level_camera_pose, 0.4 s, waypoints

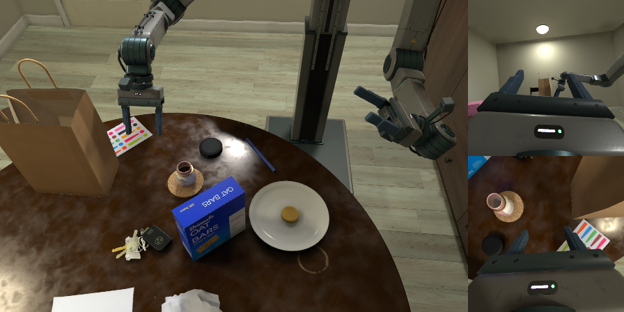R -269 716 675, -5 88 -46, -100 -2 7, 74. L 268 545 575, -86 -50 9, 1 16 99, 90. Camera 820, -2 78 63, 100 3 0
R433679419495588454400498507074 L567636394414450509501516599090

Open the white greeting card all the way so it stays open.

R417685432465579450416498555050
